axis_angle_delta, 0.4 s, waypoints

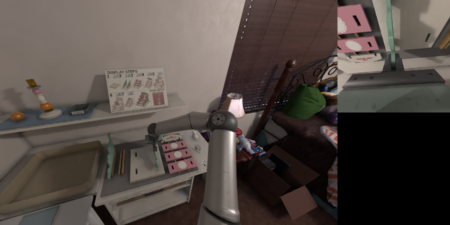R 620 63 133, 43 0 -90, 2 100 1, 9. Camera 19 125 742, 83 -24 -51, -28 -96 0

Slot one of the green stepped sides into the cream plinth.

position: 0.0 0.0 -0.8; rotation: -0.96 0.26 0.04 0.5; gripper: 0.0
